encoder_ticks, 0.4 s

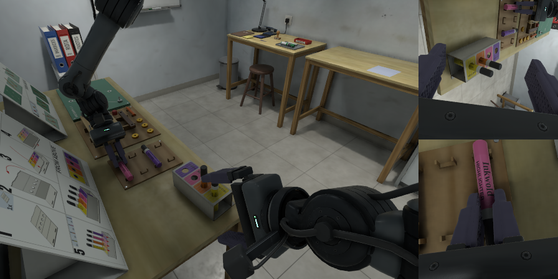R joints 27 41 -66 26 -66 38 141, 286 -396 826, -6 69 -72, 100 9 0, 16. L joints 38 55 -115 122 12 -13 -75, 198 37 1005, 18 -79 -59, -8 -61 79, 94. Torso joints 658. Base. Camera 348 253 1332, -42 -69 -58, -85 52 -1
2357,2510,1294,2343,1294,2481,3655,16,2479,2671,740,3436,2179,1896,1196,94,658,0,0,2048

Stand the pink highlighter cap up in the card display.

2218,2599,1532,2574,1273,2325,3664,9,2479,2671,740,3436,2179,1896,1196,94,658,0,0,2048
